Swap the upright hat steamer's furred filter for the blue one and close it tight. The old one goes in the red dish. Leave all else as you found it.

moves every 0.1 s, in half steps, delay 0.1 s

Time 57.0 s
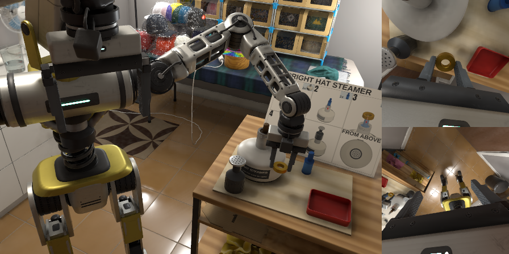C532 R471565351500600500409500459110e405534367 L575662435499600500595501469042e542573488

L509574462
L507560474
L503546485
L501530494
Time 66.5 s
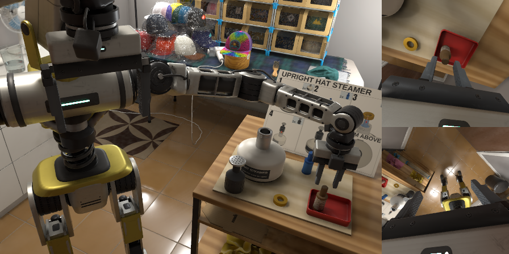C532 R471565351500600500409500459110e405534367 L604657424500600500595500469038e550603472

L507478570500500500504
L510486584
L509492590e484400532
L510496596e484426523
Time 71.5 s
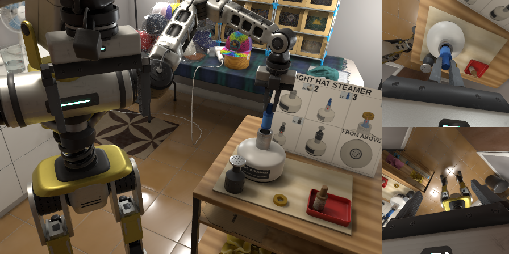C532 R471565351500600500409500459110e405534367 L567623468500600500595500469017e509552508

L500516500e507524513
L500520500e506520511
L500522500e505512505
L500524500e506508501
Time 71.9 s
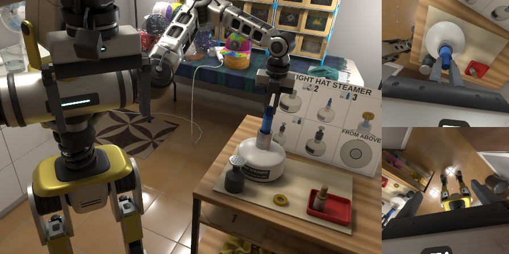C532 R471565351500600500409500459110e405534367 L568627469500600500595500469017e511557510

L500530500
L500534500
L500534500
L500534500
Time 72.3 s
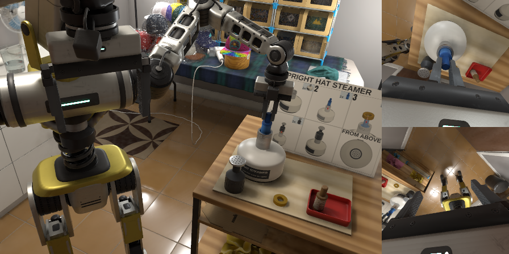C532 R471565351500600500409500459110e405534367 L567633468499600500595500469017e512558510

L500532500
L500526500
L500518502
L500514502
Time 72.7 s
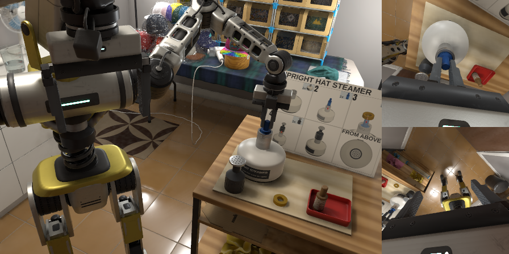C532 R471565351500600500409500459110e405534367 L567640468499600500595500469017e514559509

hold
hold
hold
L500502500500500500521
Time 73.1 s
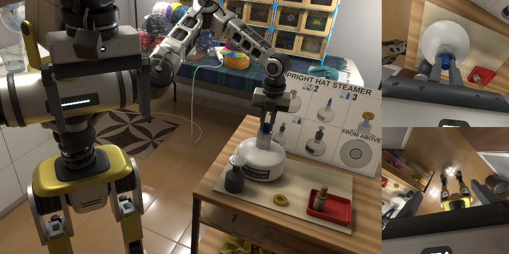C532 R471565351500600500409500459110e405534367 L567641468499600500595500469017e514560509

hold
L500500500
hold
L500488500
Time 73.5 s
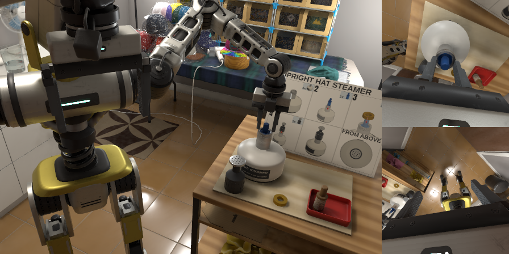C532 R471565351500600500409500459110e405534367 L567642469499600500595500469038e514560509

L500466500
L501454496
L503458485
L508478468
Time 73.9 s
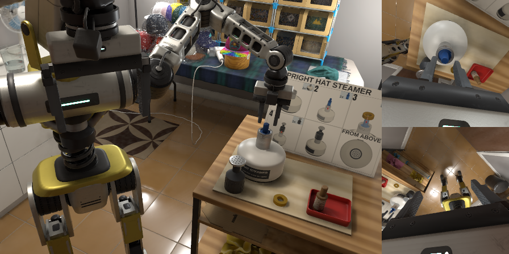C532 R471565351500600500409500459110e405534367 L568634468500600500595500469038e513558509

L513504449
L516528434500500500524
L518548423
L518558421
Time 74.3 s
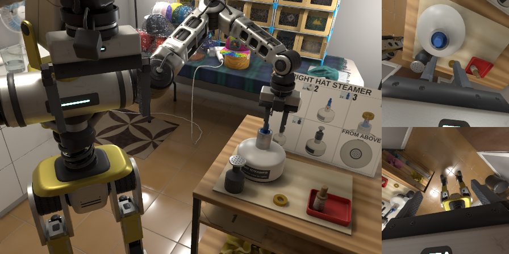C532 R471565351500600500409500459110e405534367 L571638454499600500595501469062e524560503

L516564424
L517568428
L515570430
L513568439
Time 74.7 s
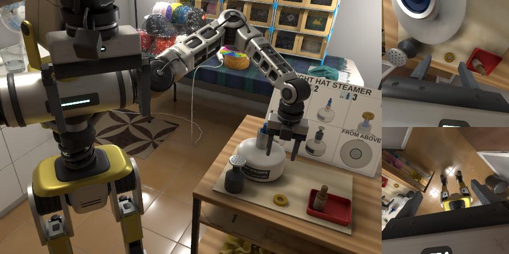C532 R471565351500600500409500459110e405534367 L574651440499600500595501469062e535567496

L512564447
L509556462
L506544477
L502530487
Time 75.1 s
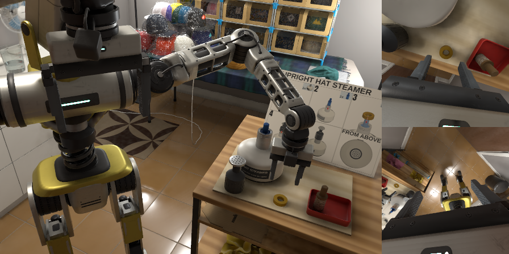C532 R471565351500600500409500459110e405534367 L577665429499600500595501469062e545581487

L501514496
hold
hold
hold
L500524498
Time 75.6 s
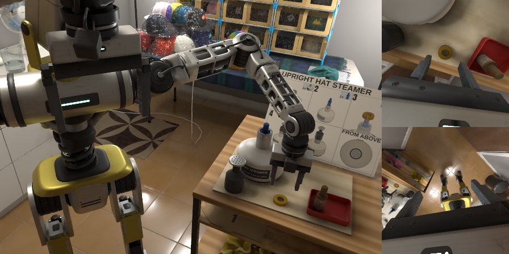C532 R471565351500600500409500459110e405534367 L577667429500600500595500469062e545582486

L500548498
L498558498
L500556500
L500544500
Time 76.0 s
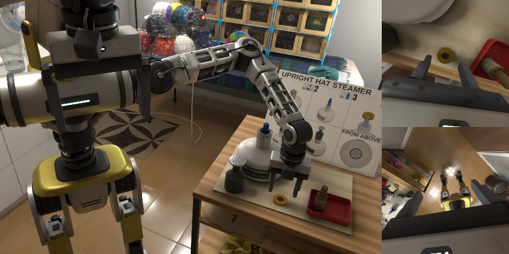C532 R471565351500600500409500459110e405534367 L577675429499600500595500469062e547585484

L500530500
L498514500
hold
L500500500
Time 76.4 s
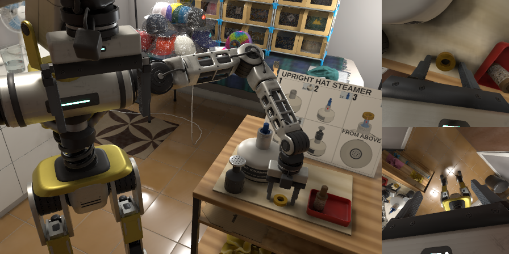C532 R471565351500600500409500459110e405534367 L577682429500600500595500469062e548589482

L502500500500500500460
L500500500500500500460
L500500500500500500460
L500500500500500500490
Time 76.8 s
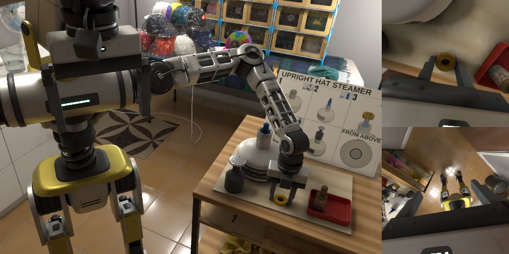C532 R471565351500600500409500459110e405534367 L577682429500600500595500469042e548589482

L500494500500500500490
L500472500500500500490
L500446502
L498420511
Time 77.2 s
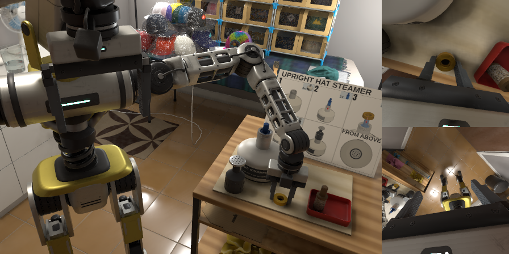C532 R471565351500600500409500459110e405534367 L577678429500600500595500469042e547586484

L494406522e474446535
L493400536e465444543
L490404547e458440545
L488408553
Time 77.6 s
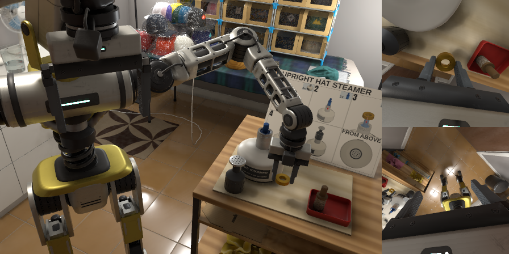C532 R471565351500600500409500459110e405534367 L576658434500600500595500469042e539573492

L485412560
L484418568
L483424574
L482434579
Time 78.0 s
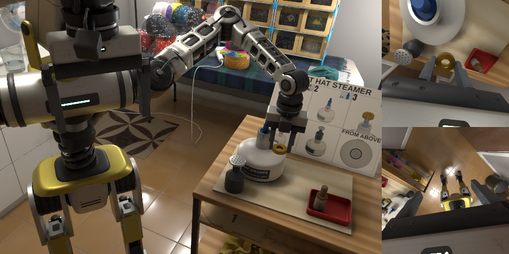C532 R471565351500600500409500459110e405534367 L572640448500600500595500469042e526561502

L482444579
L485462570
L487482561
L492504542
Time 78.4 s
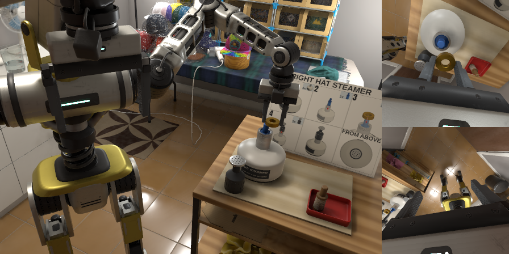C532 R471565351500600500409500459110e405534367 L568629464500600499595500469042e513557509

L494518523
L498516509
hold
hold
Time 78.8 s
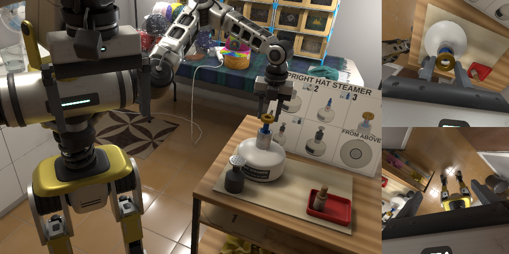C532 R471565351500600500409500459110e405534367 L567632468499600500595500469042e511557510

hold
L502506500
L502512502
L500514502
L500514500
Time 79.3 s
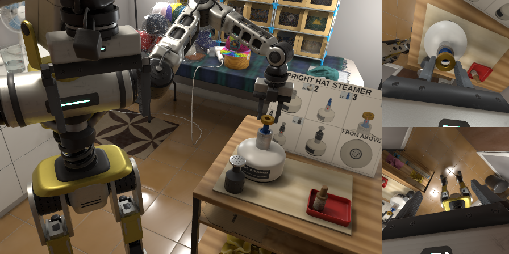C532 R471565351500600500409500459110e405534367 L567633469499600500595501469042e512558510

L500518498
L500520500
L500522500
L500520500
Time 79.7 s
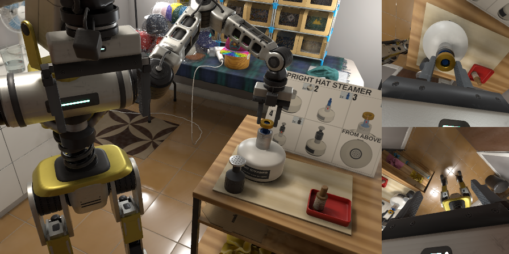C532 R471565351500600500409500459110e405534367 L568638469499600500595500469042e514559509

L500518500
L498514500
L498510500
L500506500
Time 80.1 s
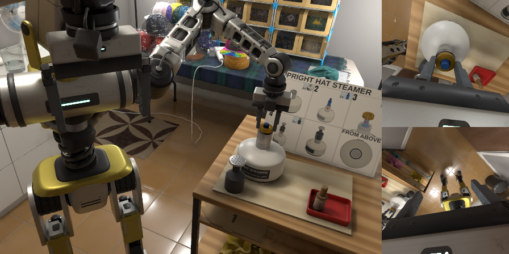C532 R471565351500600500409500459110e405534367 L567642469499600500595500469042e514560509

hold
hold
L500502500500500500516
hold
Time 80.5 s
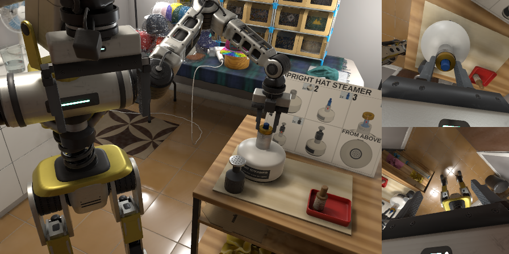C532 R471565351500600500409500459110e405534367 L567642469500600500595500469050e515560509

hold
hold
L500494500
L500476500
L500454498e485494507
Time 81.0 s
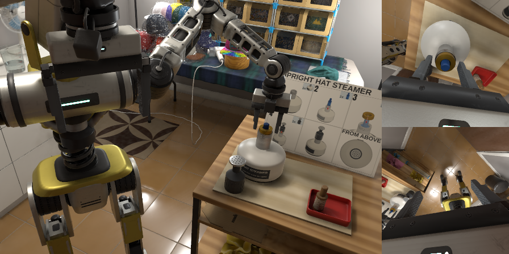C532 R471565351500600500409500459110e405534367 L567641469499600500595500469058e514559509

L490446492
L480448481
L460454463
L443462444500500500526e490508510
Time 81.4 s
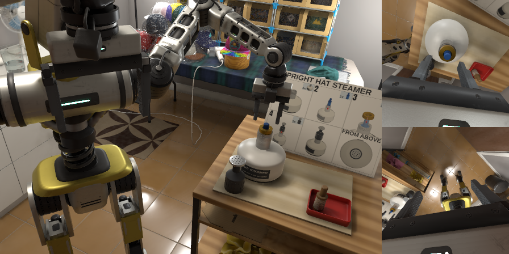C532 R471565351500600500409500459110e405534367 L564630466500600500595500469058e510556510

L433486433e507538517
L433514433e520534508
L440546442e529516491
L450572452e535510483
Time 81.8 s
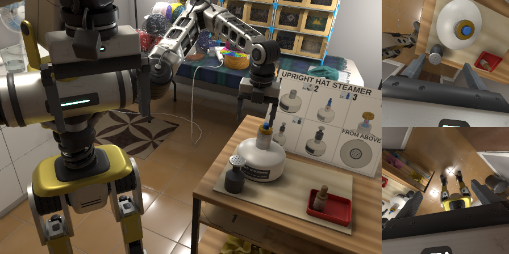C532 R471565351500600500409500459110e405534367 L551629452500600500595500469084e513562511

L465590464e542506476
L475598476e545502469
L485592485
L490580492
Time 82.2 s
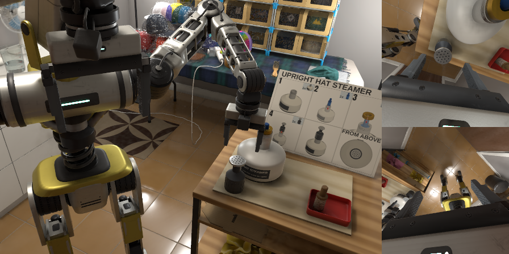C532 R471565351500600500409500459110e405534367 L543649445500600500595500469084e523563505

L495564497
L498548498
L500526500
hold
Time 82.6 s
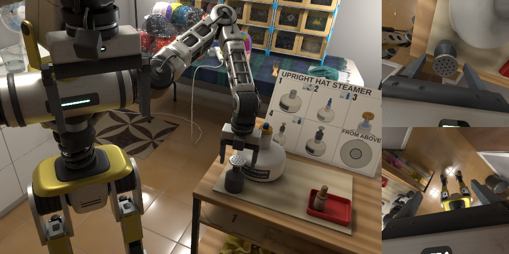C532 R471565351500600500409500459110e405534367 L542662444500600500595500469084e529566502

hold
L500500500
L500504500
L500520500
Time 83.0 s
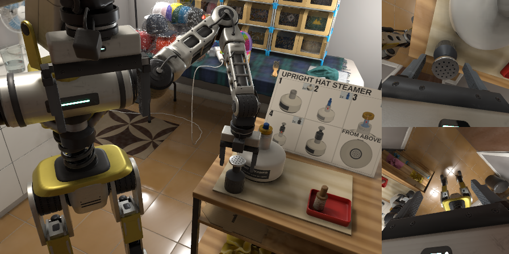C532 R471565351500600500409500459110e405534367 L543663444500600500595500469084e529566502

L500536500
L502544498
L500544500
L500534500
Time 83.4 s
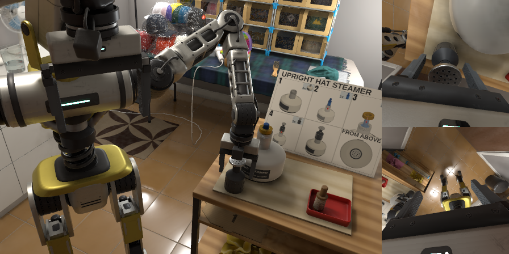C532 R471565351500600500409500459110e405534367 L543671444500600500595500469084e533570498

L500522500
L500510500
L500504500
hold
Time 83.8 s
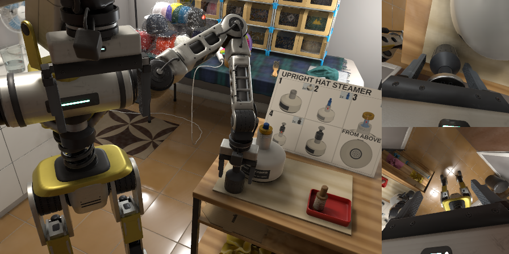C532 R471565351500600500409500459110e405534367 L543674444500600500595500469084e535571497

L500500500500500500460
L500498500500500500460
L500498500500500500460
L500500500500502500490
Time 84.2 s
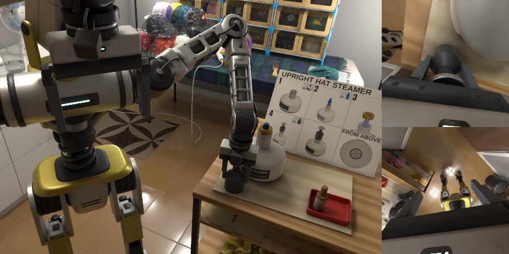C532 R471565351500600500409500459110e405534367 L543674444500600500595500469061e535571497

L500486500500498500490
L500462500500494500490
L502434502500486500500
L507412505500476500500e452468536
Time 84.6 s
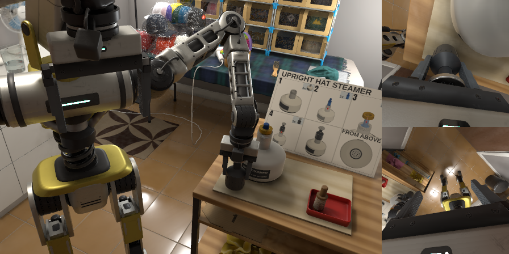C532 R471565351500600500409500459110e405534367 L543667444500600500597500474061e531567500

L512402512500468500500e444470537
L518400519500464500500e441470533
L525402526500464500500e444474527
L533406533500466500500e448478524
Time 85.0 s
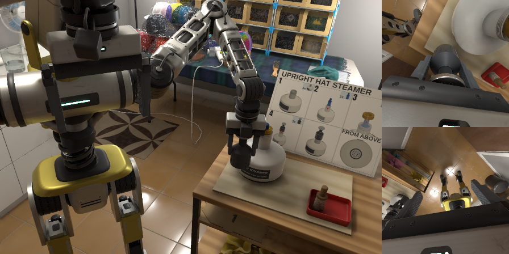C532 R471565351500600500409500459110e405534367 L546648447500600500600500496061e521562506

L540412539500466502500e455482519
L547418544500464502500
L552426547500466500500
L555436553502468500500
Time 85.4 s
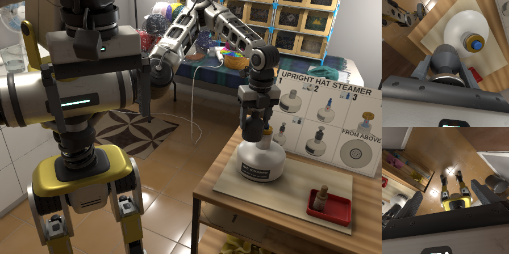C532 R471565351500600500409500459110e405534367 L555629456499600499598501522061e511558510

L552454551502470500500
L548478548502474500500
L537500536500480498500
L522518522500486498500
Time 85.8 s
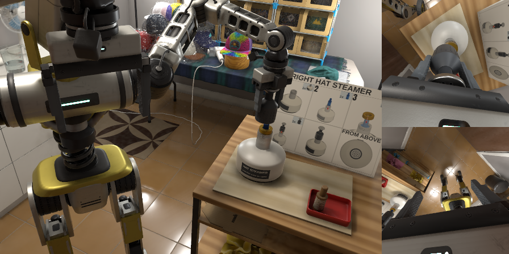C532 R471565351500600500409500459110e405534367 L566621467499600500590501543061e509556510

L512520510502490500500
hold
L500502500
hold
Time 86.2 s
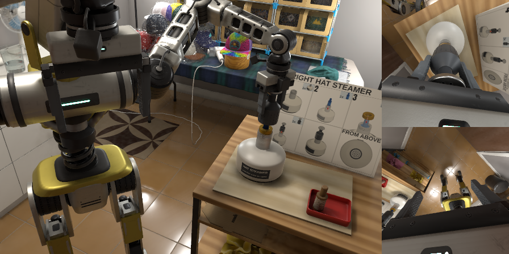C532 R471565351500600500409500459110e405534367 L568624468499600500588500547061e510556510

hold
L500508500
L500516500
L500524500
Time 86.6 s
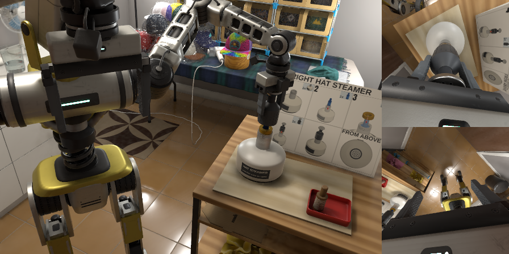C532 R471565351500600500409500459110e405534367 L567626469500600500588500547061e510556510

L500528500
L498528500
L498526500
L500522500
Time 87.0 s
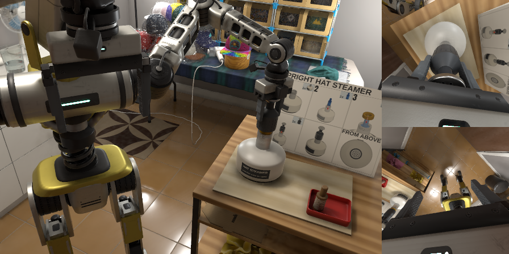C532 R471565351500600500409500459110e405534367 L567632469500600500588500547061e512557510

L500518500
L500514500
L500512500
L500510500
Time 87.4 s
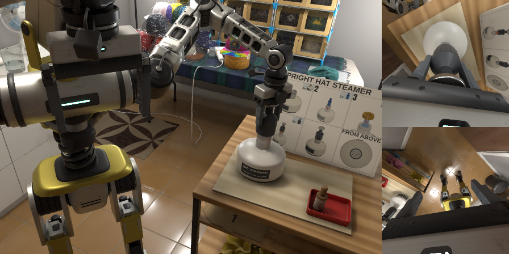C532 R471565351500600500409500459110e405534367 L567636469500600500588500547061e513558510

L500508500e501510506
Le499508506
hold
hold
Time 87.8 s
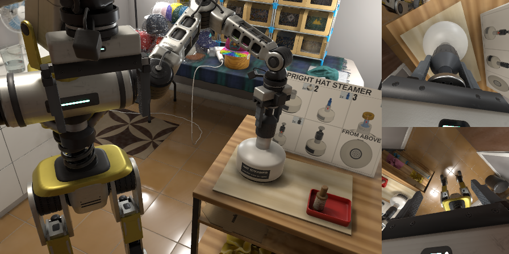C532 R471565351500600500409500459110e405534367 L567637469500600500588500547061e513559510

L500500500498544500500
L500500500498590500500
L500500500500608500500
L500500500500606500500
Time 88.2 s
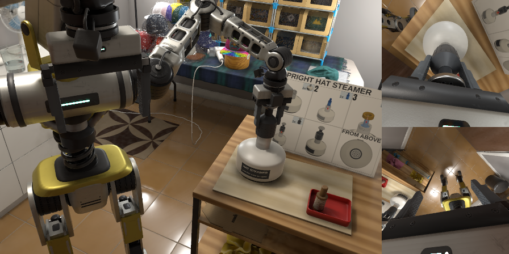C532 R471565351500600500409500459110e405534367 L567637469500600500600500496061e513563512

L500500502498606500500
L500500502500608500500
L500500502500608500500e502526510
L500500500500608500500
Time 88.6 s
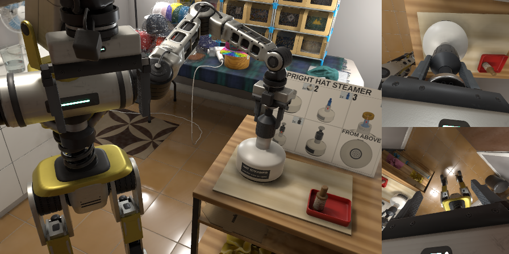C532 R471565351500600500409500459110e405534367 L567637469500600500567500426061e513567514

L502500500500608500500
L502500500500608500500
L502500502500608500500
L502500502500608500500e501522506
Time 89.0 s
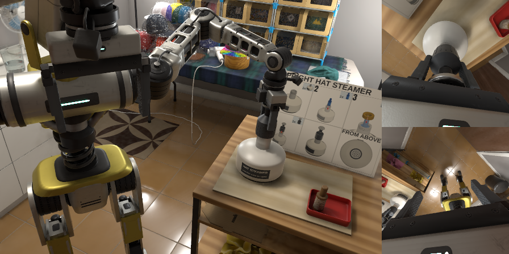C532 R471565351500600500409500459110e405534367 L567637469500600500503500400061e513570515

L502500500500608500500
L502500500500608500500
L502500500500608500500
L502500500500608500500
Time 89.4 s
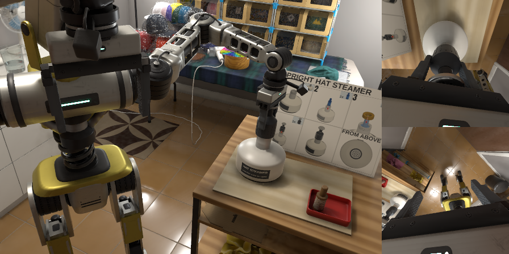C532 R471565351500600500409500459110e405534367 L567637469500600500423500436061e514575516

L502500500500608500500e503518504
L500500500500608500500
L500500500500606500500
L500500500500606500500
